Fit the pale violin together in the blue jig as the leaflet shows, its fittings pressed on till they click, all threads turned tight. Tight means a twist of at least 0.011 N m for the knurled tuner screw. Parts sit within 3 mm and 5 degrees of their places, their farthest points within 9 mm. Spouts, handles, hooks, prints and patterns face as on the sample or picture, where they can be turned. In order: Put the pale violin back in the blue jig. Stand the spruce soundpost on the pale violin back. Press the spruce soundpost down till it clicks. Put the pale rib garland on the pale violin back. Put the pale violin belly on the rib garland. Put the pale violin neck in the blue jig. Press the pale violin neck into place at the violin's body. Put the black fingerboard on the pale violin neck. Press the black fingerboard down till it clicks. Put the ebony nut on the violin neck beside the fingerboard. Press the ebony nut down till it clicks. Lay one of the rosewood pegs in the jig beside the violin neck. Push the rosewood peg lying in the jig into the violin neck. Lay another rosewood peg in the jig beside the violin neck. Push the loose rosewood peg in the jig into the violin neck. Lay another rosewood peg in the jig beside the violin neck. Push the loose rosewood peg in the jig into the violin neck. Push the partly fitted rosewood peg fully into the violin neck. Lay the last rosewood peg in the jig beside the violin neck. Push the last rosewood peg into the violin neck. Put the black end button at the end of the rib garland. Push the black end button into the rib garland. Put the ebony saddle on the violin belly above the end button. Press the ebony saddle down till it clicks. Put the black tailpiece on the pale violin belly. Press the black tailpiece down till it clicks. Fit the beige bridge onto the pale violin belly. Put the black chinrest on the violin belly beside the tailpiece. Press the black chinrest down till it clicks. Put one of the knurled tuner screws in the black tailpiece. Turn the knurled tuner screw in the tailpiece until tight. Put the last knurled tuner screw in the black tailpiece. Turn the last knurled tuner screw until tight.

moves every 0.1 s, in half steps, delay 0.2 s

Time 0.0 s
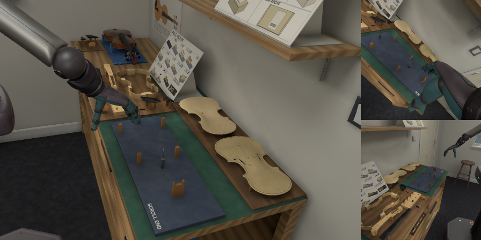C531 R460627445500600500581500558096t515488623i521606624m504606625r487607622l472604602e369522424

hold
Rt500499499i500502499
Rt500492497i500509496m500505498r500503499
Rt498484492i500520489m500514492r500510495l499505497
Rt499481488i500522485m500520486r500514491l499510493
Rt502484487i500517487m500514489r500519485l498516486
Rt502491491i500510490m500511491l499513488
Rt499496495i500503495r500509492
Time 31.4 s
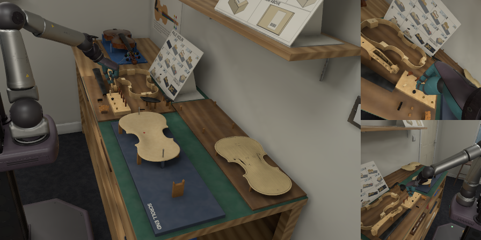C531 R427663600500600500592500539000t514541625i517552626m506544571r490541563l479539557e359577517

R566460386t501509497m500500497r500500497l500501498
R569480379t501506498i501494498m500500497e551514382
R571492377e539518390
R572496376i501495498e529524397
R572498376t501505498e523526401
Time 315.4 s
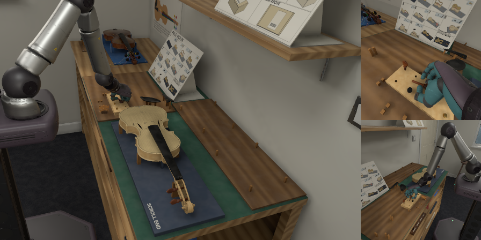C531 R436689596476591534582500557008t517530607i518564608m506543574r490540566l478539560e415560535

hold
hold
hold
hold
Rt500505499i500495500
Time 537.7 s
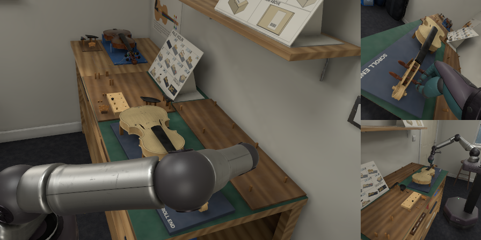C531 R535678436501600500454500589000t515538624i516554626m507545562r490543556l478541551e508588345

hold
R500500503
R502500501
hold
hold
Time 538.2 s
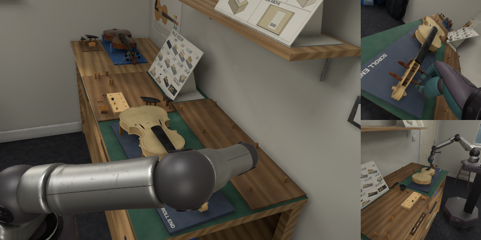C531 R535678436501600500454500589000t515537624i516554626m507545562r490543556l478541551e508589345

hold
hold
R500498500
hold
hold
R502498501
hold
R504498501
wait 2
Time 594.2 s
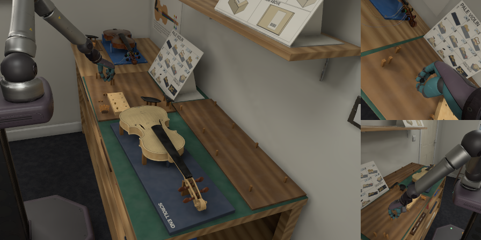C531 R410684642500600499571501570002t515541623i523557625m506557624r490543557l479541552e357563579

R505494491503450500500
R505494491503454500500
R504498495502466501500
R501502498502478501500
R500504500
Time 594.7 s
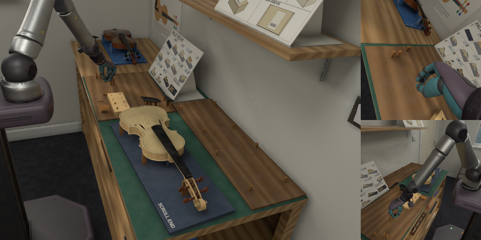C531 R411683640500600499544500590002t515540623i524557625m506557624r490543557l479541552e383557570

hold
hold
hold
Ri500500501
hold
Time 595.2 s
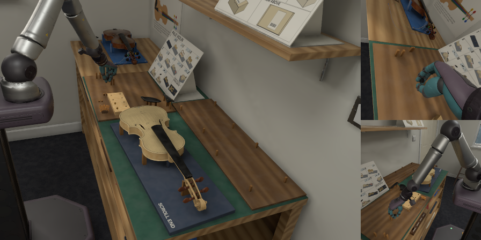C531 R412684640500600500538500593002t515540623i524557625m506557624r490543557l479541552e387558569

Rm500499499
Ri500500499
Rm500499500
hold
hold
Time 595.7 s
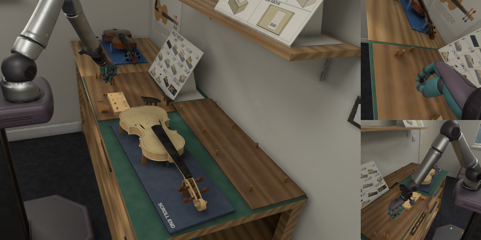C531 R412684640500600500538500593001t515540623i524558625m506556623r490543557l479541552e387558569

Rm500501500
Ri499499500
hold
hold
hold
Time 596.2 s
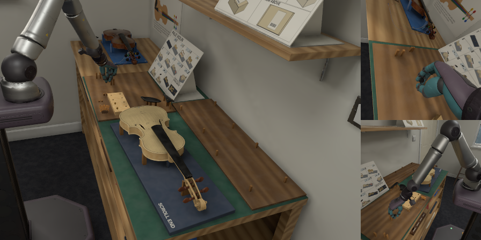C531 R412684640500600500538500592002t515540623i524558625m506556623r490543557l479541552e387558569

hold
Rm501501501
hold
R500498500
R502498501i500498499
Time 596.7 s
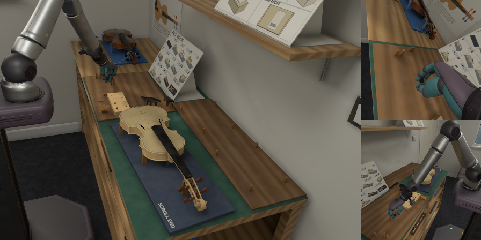C531 R412684640500600500538500592002t515540623i523558625m506557624r490543557l479541552e387558569

R505498504
R506500505
R506500505
R506500505m500501500
R505498504
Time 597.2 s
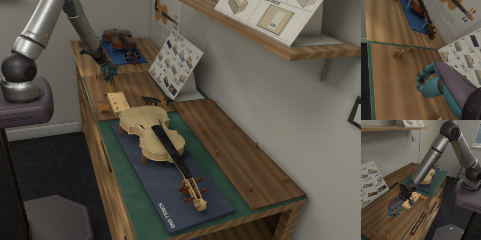C531 R413684641500600500538500592001t515540623i524558624m507556624r490543557l479541552e388559569

R503498505
Ri499499500m500502501
R502498504m500503501
R500498503
Rm500504502
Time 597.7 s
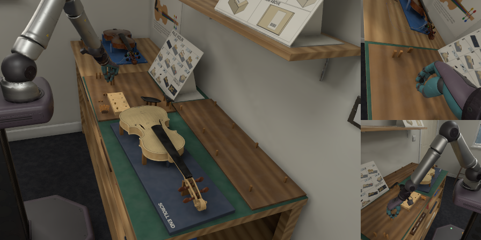C531 R414684643500600500538500592001t515541623i523558625m506555623r490543557l479541552e388559570

hold
hold
Rm500505502
Ri500499500m500505503
hold
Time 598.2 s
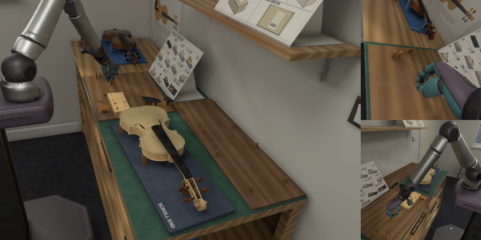C531 R414684643500600500538500592001t515541623i523558625m506555623r490543557l479541552e388559570

Rm501506503
hold
hold
Rm501507502
hold
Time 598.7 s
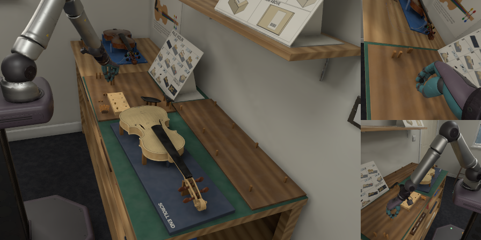C531 R414684643500600500538500592001t515541623i524558625m506555624r490543557l479541552e388559570

hold
Ri500500499m501507503
hold
Rm501508503
R499498502
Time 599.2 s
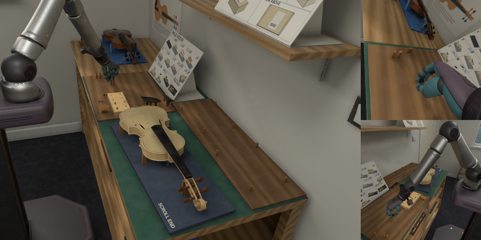C531 R414684643500600500538500592001t515541623i524558625m506556623r490543557l479541552e388559570

R499498504
hold
R499500504i499499500
Rm501508504
R499500502m501509504
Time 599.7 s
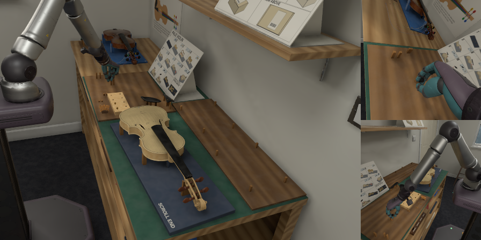C531 R414684643500600500538500592001t515541623i524558624m506556623r490543557l479541552e388559570

hold
Ri500499501
Rm501510504
hold
hold
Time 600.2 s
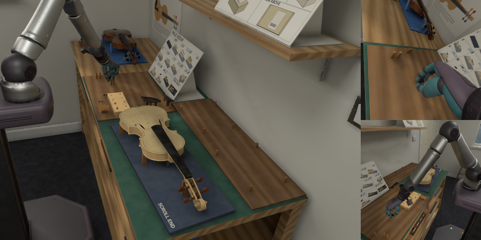C531 R414684643500600500538500592001t515541623i524557625m506555623r490543557l479541552e388559570

Ri500500499m501511504
hold
R499500502
Rm501512505
R499500504
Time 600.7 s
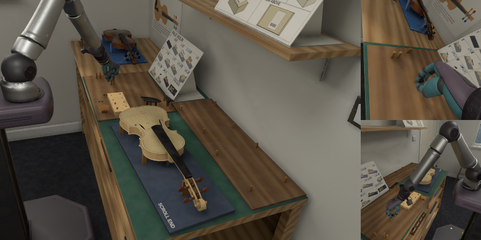C531 R414684643500600500538500592001t515541623i524558625m506555623r490543557l479541552e388559570

R501500506
Ri499500500
R501502506m501512504
Rm501512504
hold
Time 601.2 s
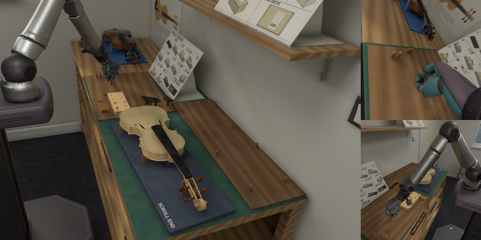C531 R414683644500600500538500592002t515541623i523558625m506557624r490543557l479541552e388560570

hold
hold
hold
Ri500498499m501509503
hold
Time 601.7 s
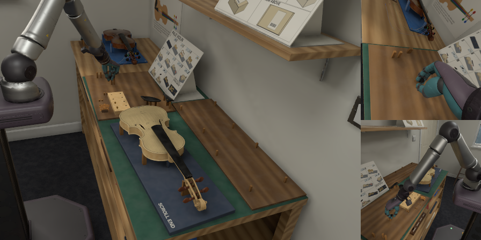C531 R414683645500600500538500592003t515541623i523559625m506559624r490543557l479541552e388560570

Rm501508503
Ri500499500m501507503
Rm500506502
Rm500505502
Rm500504502
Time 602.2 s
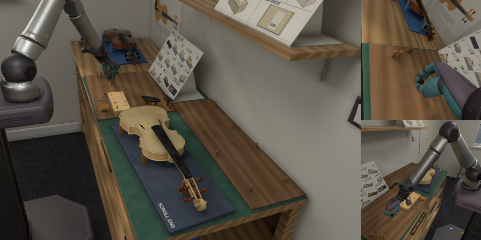C531 R414683645500600500538500592003t515541623i523557624m507560625r490543557l479541552e388560570

Ri500501501m500503502
Rm500502501
Rm500501501
hold
Rm501500500
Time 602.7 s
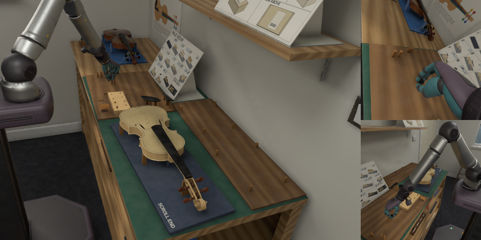C531 R414684645500600500538500592003t515541623i523558625m506560625r490543557l479541552e388560570

Rm500499500
R498496496m500499499
R497486495m500499499
R500480487503502497500m500499499
R504478473508512493500t500497501m500499500r500500502l500499503
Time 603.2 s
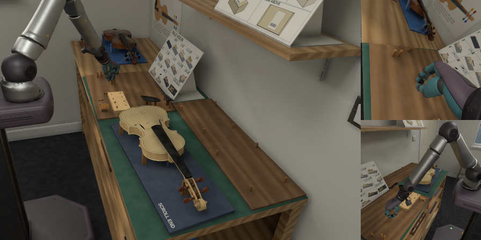C531 R414683645500600500538500592003t515541623i523558625m506559625r490543557l479541552e388560570

R511482458513522487500t500496501i500501500l500499504
R515490446517530483500t500496501r500497504
R519494438521534481500t500497501m500501501r500499503l500500503
R521498435521536481500
R524498432522538479500t500498500r500500502
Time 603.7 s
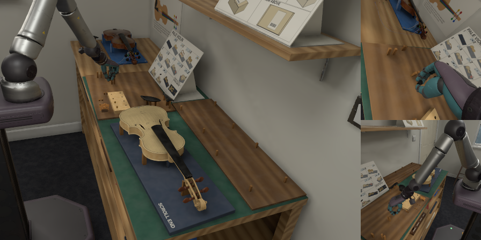C531 R416681638508599508550489586007t515536624i523558625m506558625r490541561l478540556e377556570

R524498432520538478500r500500502l500500502
R523500434520538478500r500500502
R523500434520538478500r500500502l501500501
R521500435520538478500l501499501
R521500435520540478500
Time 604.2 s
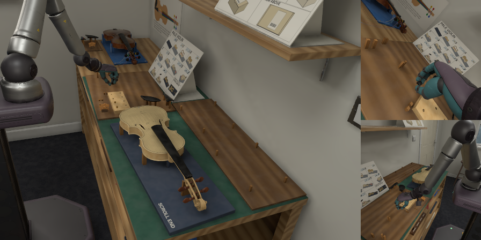C531 R421681626523596517566472570009t515535624i523559625m506559625r490541564l478540559e367558574

R521500435520540478500r500499501
R521502435519538479500
R520502439518534481500
R517502450515528484500
R512500463513522487500
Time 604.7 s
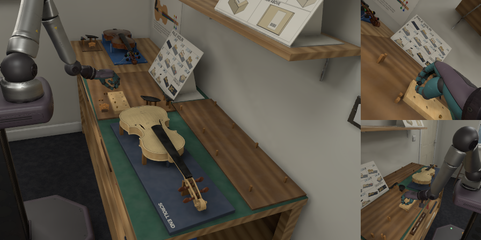C531 R426681613543588521576452543009t515534624i523559625m506559625r490540566l479539560e359565581

R508500478
hold
hold
hold
hold
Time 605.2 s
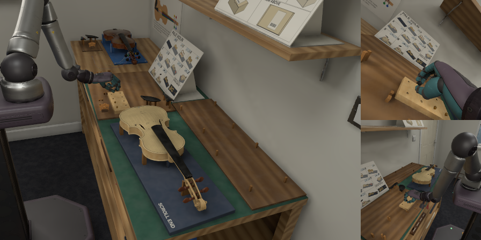C531 R428681609550584522577445533009t515534624i523559625m506559625r490540566l479539560e357569584

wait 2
R499498494497500507500
R499498492493500515500
R500498487488500521500
R501500486487500526500
R501500486486500527500
R501500486487500528500
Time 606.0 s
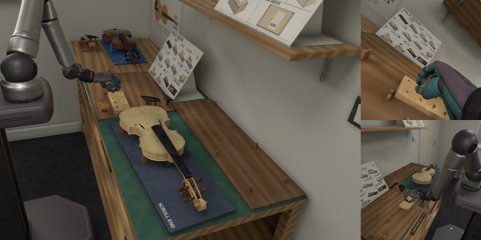C531 R428681607544588518581453535009t515534624i523559625m506559625r490540566l479539560e360564580

R501500486487502528500
R500500484486500527500
R501500486485500529500
R501502486485500529500
R501500486486502530500
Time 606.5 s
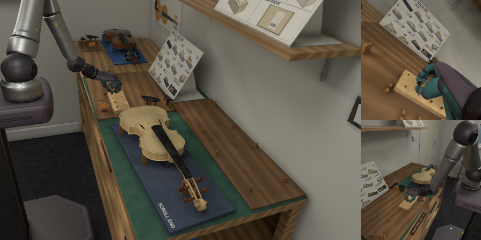C531 R428682605526596509588473538009t515534624i523559625m506559625r490540566l479539560e365557573

R501502486487502528500
R501502486487500528500
R501502486486500527500
R501502486486500527500
R500502487486500527500
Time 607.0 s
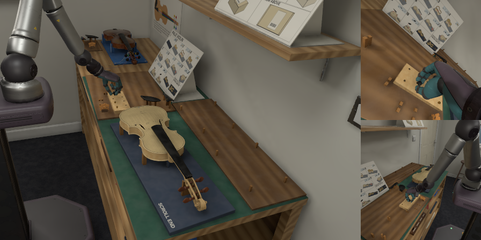C531 R428683602506600499592495539009t515534624i523559625m506559625r490540566l479539560e365554570

R500502487489500527500
R500500487488500524500
R500498490492500517500
hold
hold
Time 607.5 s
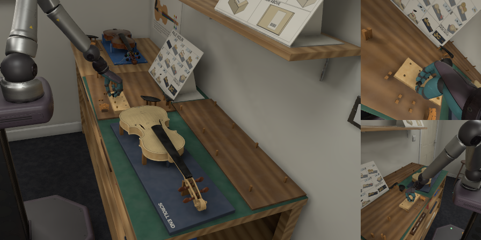C531 R427683599488599490591515538009t515534624i523559625m506559626r490540566l479539560e356559576

hold
hold
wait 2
R501502498499500502500
R501502498496500505500
R503504500495500506500
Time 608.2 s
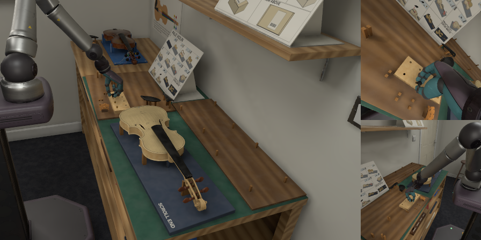C531 R427683599485598489591518538009t515534624i523559625m506559626r490540566l479539560e355560576

R502504501495500506500
R503504500495500506500
R503504500495500506500
hold
hold
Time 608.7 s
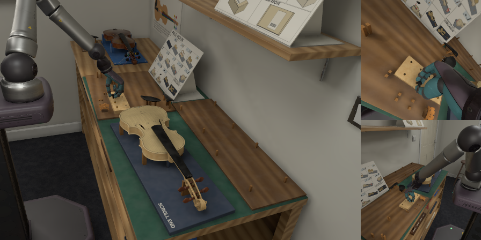C531 R427684599481597485590523537009t515534624i523559625m506559626r490540566l479539560e355563579

hold
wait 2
R498502499
R498504499
R498506499
R500506497
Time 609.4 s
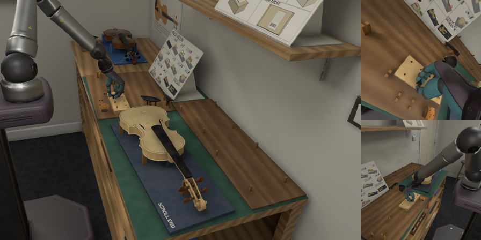C531 R428685599480597484590524537009t515534624i523559625m506559626r490540566l479539560e355564580

hold
hold
hold
Ri501502501
hold
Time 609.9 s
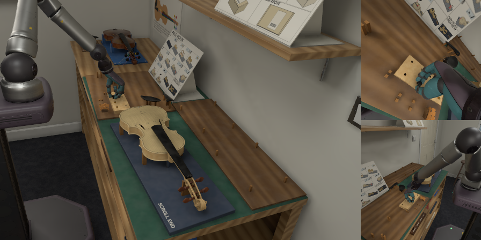C531 R428686599480597484590524537009t515534624i523558625m506559626r490540566l479539560e355564580

hold
hold
R497502497505502494500i500503501
R494502498510502488500t500498501i500506501m500503500
R493502497514502483500
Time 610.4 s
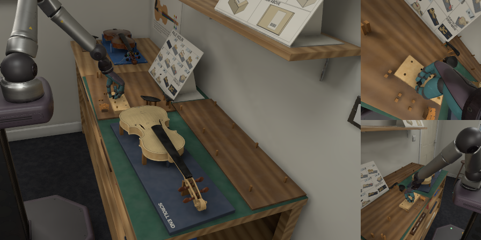C531 R428686599481597485590523537009t515534624i524557625m506559626r490540566l479539560e356564580

R494502495515502478500t500496500i501510501m500504500
R495504493513504480500i501510501
R497502495513504480500t501496500i501512501m500504500
R497500495512502482500i501512501m500504500
R498498496511502486500e571478462
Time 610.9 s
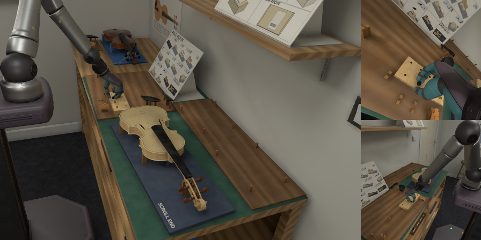C531 R427686599493600494593508537018t515530625i523562624m506563625r490540566l479539560e366556572

R498498499i501508501
Ri501504501
R498498499503500497500i500501501m500499500
R498498499501500498500i500496500
Ri500495500
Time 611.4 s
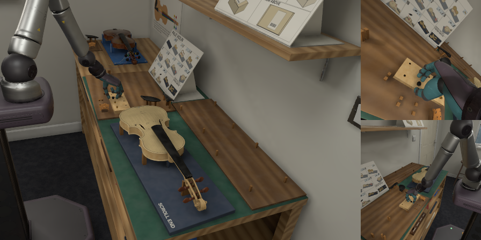C531 R427686599500600499593501536026t515528625i524572626m506566625r490540566l479539560e374553567

Ri500494500
Ri499496500
hold
hold
hold
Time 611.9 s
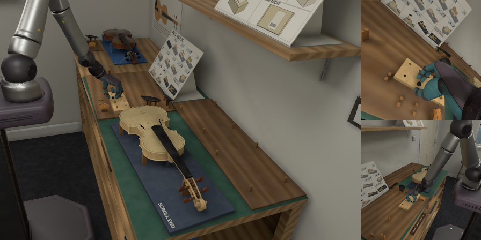C531 R427686599500600499593500536022t515528625i523565626m506565625r490540566l479539560e375553567

R498498496t500506499i500494499m500495500
hold
Rt500506500i500494500m500495500
Ri500496500m500495500
Rt500503500i500496500m500495500
Rt500505500i500495500m500499500
Rt500501500i500495500m500501499
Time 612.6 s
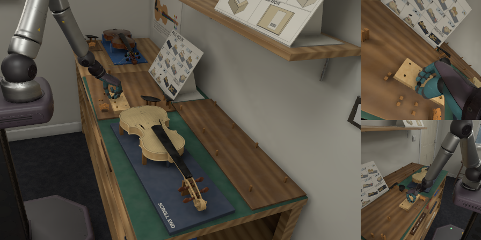C531 R427686599500600499593500536009t515535625i524558625m506559626r490540566l479539560e375553567

Rt500502499i500499500m500497499
Rt500506498i499498499m500494498r500500499l500500499
Rt501511496i499497498m499492497r500500497l501500497
Ri499496498
Rr500500497l501501497
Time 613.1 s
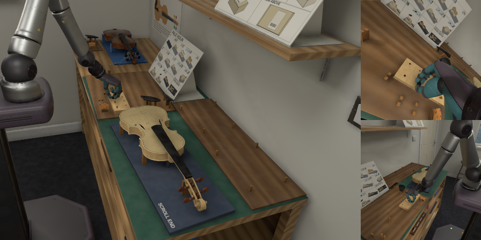C531 R427686599500600499593500536005t516536624i524555626m507558626r490540565l478539559e375553567

Rm500493497r500500497
Rt500509497l500500498
Rt499509497r500500497l500500498
hold
Rr500501497l500501498
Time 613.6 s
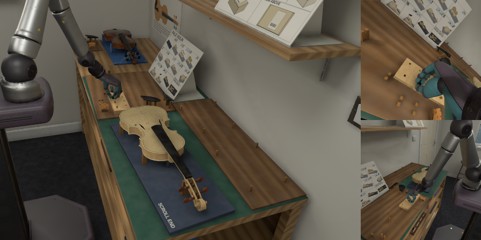C531 R427686599500600499593500536003t516538624i524554625m506558626r490540560l479540555e375553567

hold
hold
R498496499i499496499m500492497r500501499l500501498
R498494499
R498490499t499510497r500501499
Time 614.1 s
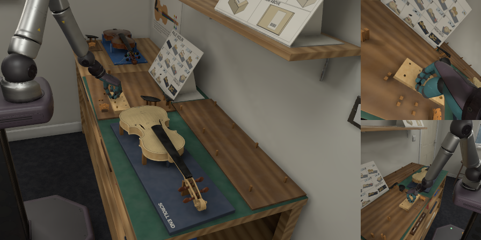C531 R427686599500600499593500536004t516538624i524554625m506558626r490541557l478541552e375553567

R500490497r500501499
Ri499496498
Rt500511496m499491496
hold
Rt500512496
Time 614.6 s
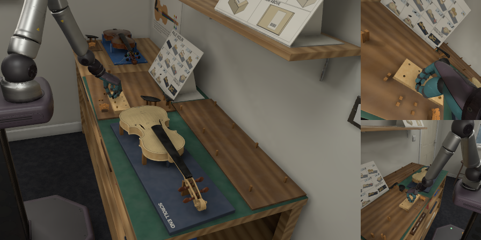C531 R427685599500600499593500536003t515537624i523554625m506558626r490542556l478542551e373552566

hold
Ri499496499
Rm500490496
Rt500512496
Rm500490495
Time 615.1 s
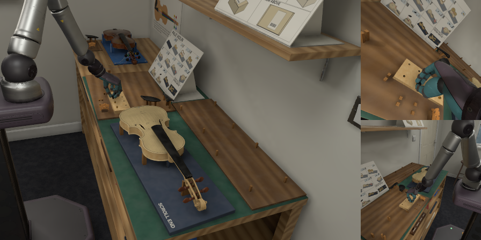C531 R427685599500600499593500536002t516538624i523553625m505558626r490543556l478542551e373552566

hold
Rt499511496m500492496
R500494497t499510497i499498499m500493497
R500492497t499509497
Rt499508498m500494497
